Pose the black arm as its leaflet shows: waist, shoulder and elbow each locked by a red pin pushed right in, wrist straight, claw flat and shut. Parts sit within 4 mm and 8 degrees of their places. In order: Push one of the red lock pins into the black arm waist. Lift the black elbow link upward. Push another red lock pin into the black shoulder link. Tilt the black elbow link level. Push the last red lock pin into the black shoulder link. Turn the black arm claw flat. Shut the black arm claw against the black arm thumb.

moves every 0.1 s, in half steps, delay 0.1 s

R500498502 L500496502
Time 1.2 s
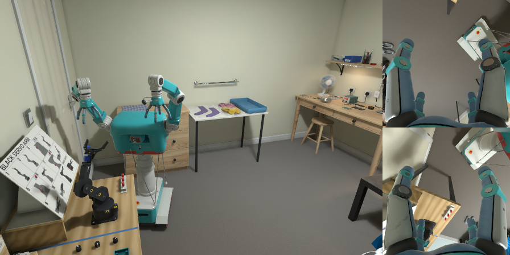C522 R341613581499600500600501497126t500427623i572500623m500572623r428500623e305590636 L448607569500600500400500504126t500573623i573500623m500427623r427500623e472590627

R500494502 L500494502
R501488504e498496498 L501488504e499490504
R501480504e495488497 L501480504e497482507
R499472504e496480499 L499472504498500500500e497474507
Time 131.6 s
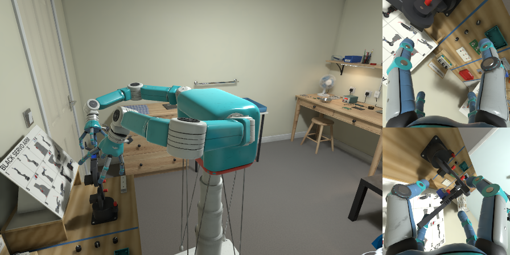C522 R379619499521571433522430432068t500456623i552500623m500537623r447500623e414574590 L417606427451587494583548530126t500573623i573500623m500428624r427500623e496554380

Rt500512500m500495500
Rt500502499i493500500m500495499r506500500
Rt500504498i485500499m500488497r514500499
Rt500503500i493500500m500499500r507500500
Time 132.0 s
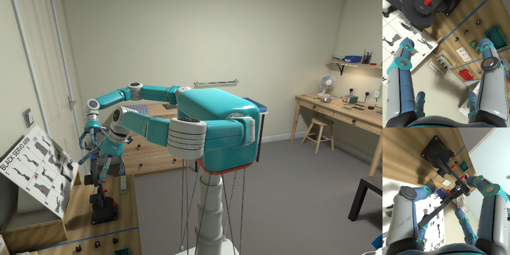C522 R379619499521571433522430432052t500465623i550500623m500530623r449500623e414574590 L417606427451587494583548530126t500573623i573500623m500428624r427500623e496554380

Ri501500500r511500500
R502498500t500500501i497500500m500499500r503500500
R506498501500502500500t500502499i490500500m500492498r508500500
R509498504500504500500t500506497i484500498m500486495r512500498
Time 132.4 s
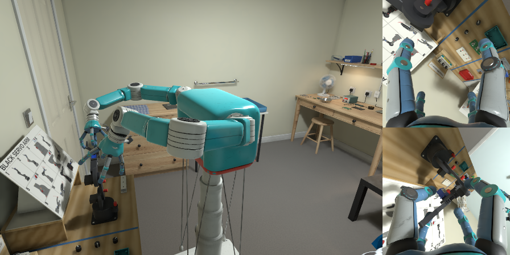C522 R379619499521571433522430432046t500469623i547500623m500528623r457500623e414574591 L417606427451587494583548530126t500573623i573500623m500428624r427500623e496554380

R509496504500504500500m500489496
Rt500508498i486500498m500490497r514500498
R507498497t500506499i490500499m500493499r512500498
Rt500506500i492500499m500494500r511500499
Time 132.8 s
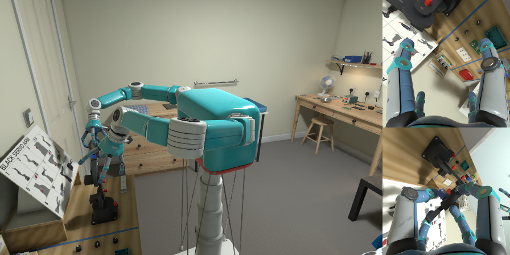C522 R379619500519571432520430432025t500476620i532500621m500514618r465500622e415573592 L417606428451587494583548530126t500573623i573500623m500428624r427500623e496554380

Rt500492503i500500502m500517505r503500502
Rt500487503i503500502m500522504r500500502
R504498499t500480502i513500502m500528503r490500502
R504498501t500478501i522500501m500527501r480500500
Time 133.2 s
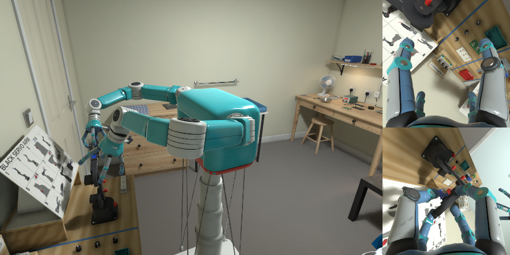C522 R380619500520571432520430432044t500469623i532500623m500527623r466500623e415573592 L417606427451587494583548530126t500573623i573500623m500428624r427500623e496554380

R500494508t500475501i525500500m500528501r471500499
R497492518t500473500i526500499m500529500r472500499
R492488531t500477500i523500499m500526500r477500499
R490486543i516500499m500517499
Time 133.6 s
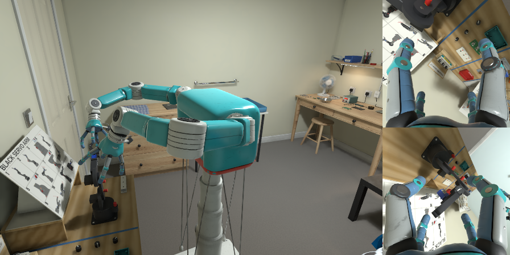C522 R379619502520571433520430432109t500438624i561500624m500560624r437500624e416573594 L417606427451587494583548530126t500573623i573500623m500428624r427500623e496554380

R490484553t500493499e513490529
R493482558e514486531
R499482559e517490536
R503484560e521490539
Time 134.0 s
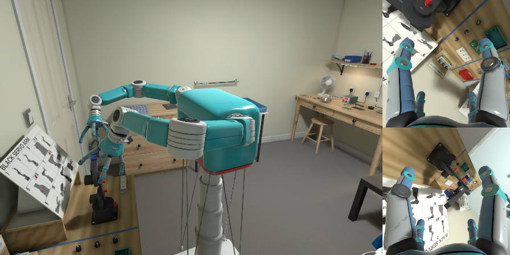C522 R377616512520571433520430432126t500428623i573500623m500573623r427500623e418571599 L417606427451587494583548530126t500573623i573500623m500428624r427500623e496555380

R509488561
R514490562
R519490559
R522492555
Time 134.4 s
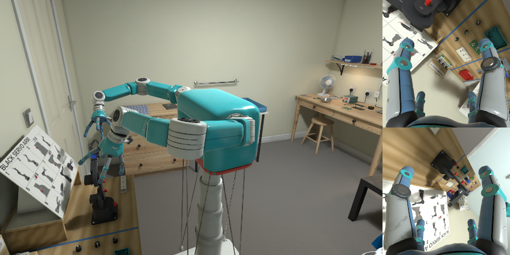C522 R379614526520571433520430432126t500428623i573500623m500573623r427500623e424569610 L417606427451587494583548530126t500573623i573500623m500428624r427500623e496555380

R521494547
R518494534
R511496516
hold
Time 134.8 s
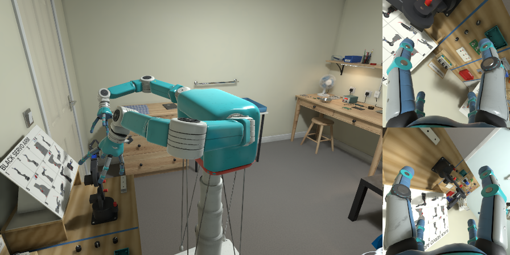C522 R382613535520571433520430432126t500428623i573500623m500573623r427500623e429567616 L418606427451587494583548530126t500573623i573500623m500428624r427500623e496555380

hold
hold
R502498502
hold
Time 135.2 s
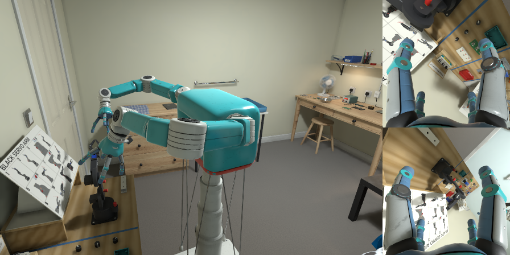C522 R382613535520571433520430432126t500428623i573500623m500573623r427500623e429567616 L417606427451587494583548530126t500573623i573500623m500428624r427500623e496555380

hold
hold
hold
R502496500
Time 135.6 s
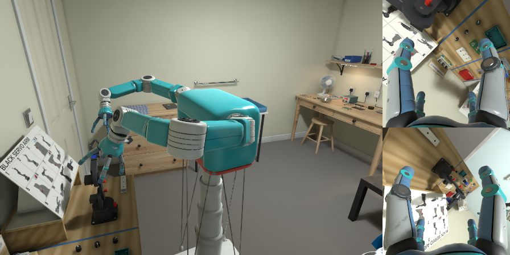C522 R382613535520571433520430432126t500428623i573500623m500573623r427500623e429567616 L417606427451587494583548530126t500573623i573500623m500428624r427500623e496555380

done
